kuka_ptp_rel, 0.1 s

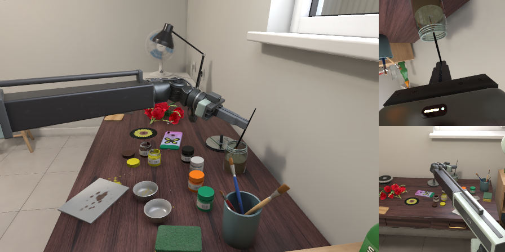R joints 64 345 -73 -66 -97, 270 -971 921, -60 -75 -27, 78 -63 0, 4. Torso joints 490. Camera -364 -687 1193, 91 -16 -39, -16 -99 3

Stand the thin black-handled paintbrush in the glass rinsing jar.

PTP_REL {A1 0.00, A2 0.2, A3 0.29, A4 -0.03, A5 -0.13}
GRIP(0.1)
SET_torso({t1 1.8})
